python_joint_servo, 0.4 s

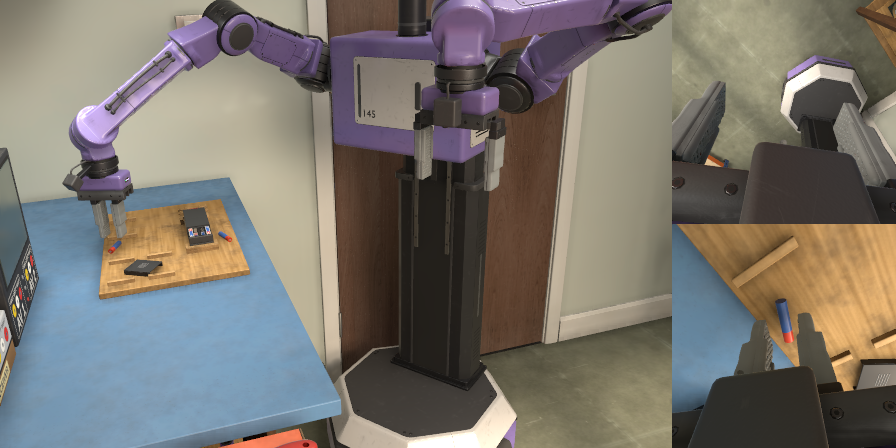R joints 119 0 -24 68 43 -66 140, 602 -378 52, 0 0 -100, -52 85 0, 24. L joints 152 52 35 99 -25 -103 61, 488 327 250, 0 0 -100, 0 -100 0, 94. Torso joints 696. Camera 1266 699 526, -74 -56 -38, -59 80 -4
right.servo_j([2.072, -0.004, -0.417, 1.187, 0.757, -1.144, 2.435])
right.gripper.move(0.024)
left.servo_j([2.650, 0.906, 0.608, 1.733, -0.438, -1.801, 1.060])
left.gripper.move(0.094)
torso.move(0.696)

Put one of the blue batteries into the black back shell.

right.servo_j([2.022, 0.004, -0.409, 1.169, 0.755, -1.103, 2.418])
